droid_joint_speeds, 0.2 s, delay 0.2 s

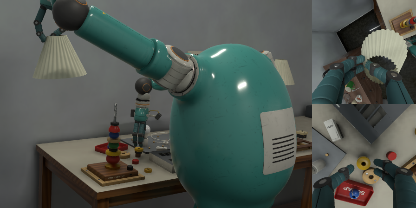R joints 82 39 -79 89 79 -78 -57, 476 -78 70, 0 0 -100, -57 82 0, 42, tips 0 -30 145, 12 29 147, -12 29 147. L joints 132 95 -86 97 -74 115 -100, 391 424 502, 13 17 -98, -61 -76 -22, 0, tips 0 9 145, 12 -6 146, -12 -6 146. Torso joints 474. Base. Camera -885 1181 601, 70 -69 -19, -69 -72 7

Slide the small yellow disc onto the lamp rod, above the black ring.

[-0.03, -0.03, -0.07, -0.08, -0.03, 0.09, -0.04, 0.66, 0.000, 0.000, 0.000, 0.000, 0.000, 0.000, 0.000, 0.000, 0.000, 0.01, 0.00, 0.00, 0.00, 0.00, 0.01, 0.00, 1.00, 0.000, 0.000, 0.000, 0.000, 0.000, 0.000, 0.000, 0.000, 0.000, -0.002, 0.000, 0.000, 0.00]
